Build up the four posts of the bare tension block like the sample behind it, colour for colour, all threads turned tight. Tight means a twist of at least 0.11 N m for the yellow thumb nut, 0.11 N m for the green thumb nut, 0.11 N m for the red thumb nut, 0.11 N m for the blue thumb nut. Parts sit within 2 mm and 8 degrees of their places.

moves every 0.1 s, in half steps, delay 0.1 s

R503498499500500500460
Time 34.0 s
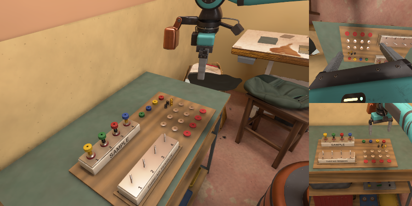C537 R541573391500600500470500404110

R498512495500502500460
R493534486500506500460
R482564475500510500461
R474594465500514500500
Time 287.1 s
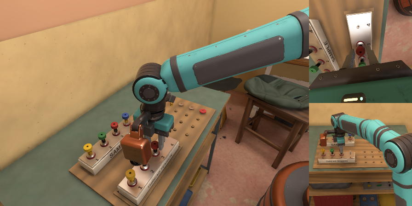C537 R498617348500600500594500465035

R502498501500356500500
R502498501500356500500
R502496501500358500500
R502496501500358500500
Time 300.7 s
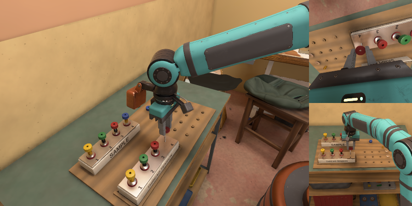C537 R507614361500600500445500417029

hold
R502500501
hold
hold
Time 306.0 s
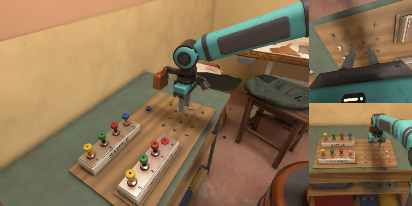C537 R530621401500600499445499417037

R555538594
R540540563
R523536538
R511526516
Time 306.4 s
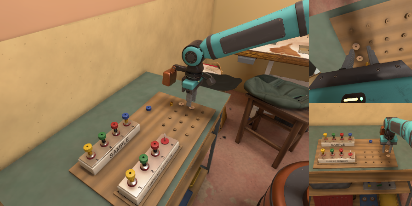C537 R539627417500600499445499417037

hold
hold
hold
hold
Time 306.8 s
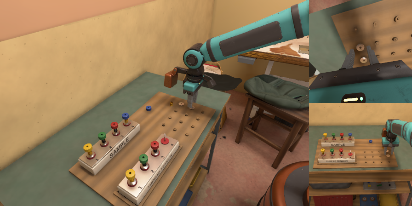C537 R541631420500600500445500417037

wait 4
R502510496
R502520496
R501528498
R501526498
hold
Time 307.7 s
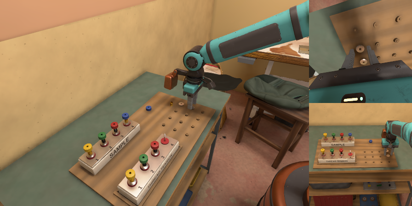C537 R541633419500600500445500417037

hold
R501500498
R501498498502500501463
hold
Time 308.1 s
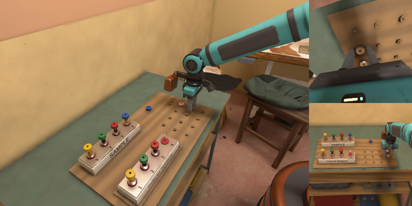C537 R541636419500600500445500417037

hold
hold
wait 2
R500476496
R496452489
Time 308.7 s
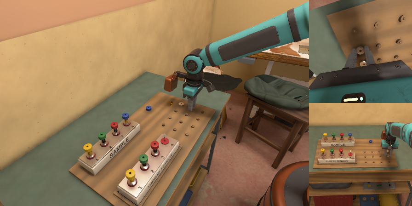C537 R541636419500600500445500417025

R484434467
R467430440
R452440414
R440450396
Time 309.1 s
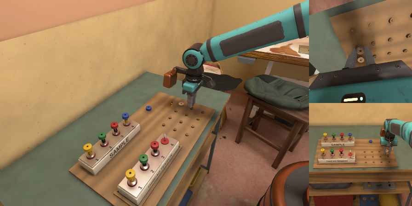C537 R539628416500600501445500417025

R435456387
R433460382
R433462382
R433462382
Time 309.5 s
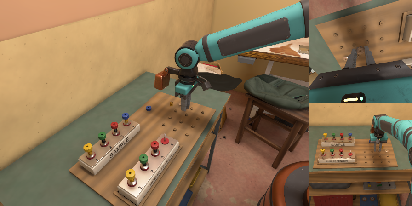C537 R529621399500600501445501417025

R433462382
R433464382
R434468385
R439476389
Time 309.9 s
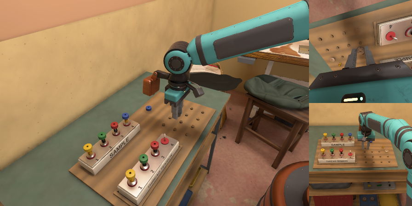C537 R520616383500600501445501417025

R445488400497500501500
R455500417
R468514443
R482522466
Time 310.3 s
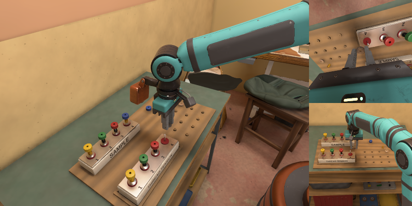C537 R509613365500600501445501417025

R494518484
hold
hold
hold
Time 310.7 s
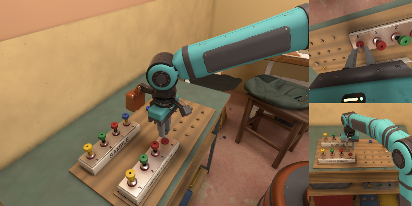C537 R507616360500600500445500417025

hold
hold
R502498501
R501498503
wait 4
R504498502
R504500502
R504504502
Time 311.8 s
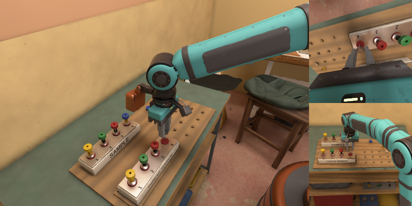C537 R506616361500600500445500417025

R502508501
R501510498
R501512498
R503512499
